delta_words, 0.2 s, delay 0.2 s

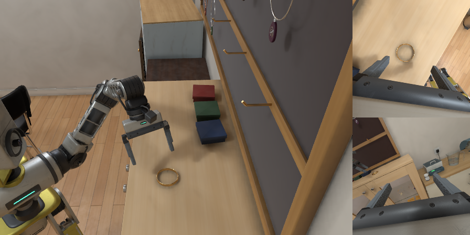R -540 675 240, 99 12 -7, -9 17 -98, 110. L -80 640 647, 25 91 -34, -93 12 -34, 110. Camera 724, -1 61 79, 100 1 0

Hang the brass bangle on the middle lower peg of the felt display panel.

R right 0 L right 21 down 10 near 7 tipnear 2 ccw 15 tipleft 4
